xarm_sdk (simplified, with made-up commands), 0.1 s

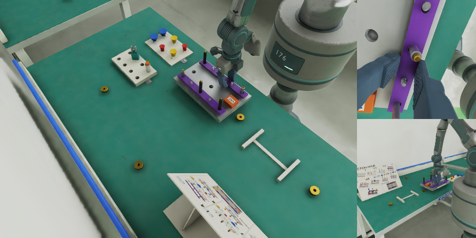R 403 -75 886, -15 0 -99, -99 -2 15, 27. Base. Camera 966 352 1652, -31 -45 -84, -79 61 -3
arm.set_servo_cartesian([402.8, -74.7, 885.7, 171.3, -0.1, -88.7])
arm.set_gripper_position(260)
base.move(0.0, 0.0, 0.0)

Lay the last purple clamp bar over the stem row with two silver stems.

arm.set_servo_cartesian([402.7, -74.7, 885.1, 171.3, -0.1, -88.7])
arm.set_gripper_position(355)
base.move(0.0, 0.2, 0.0)
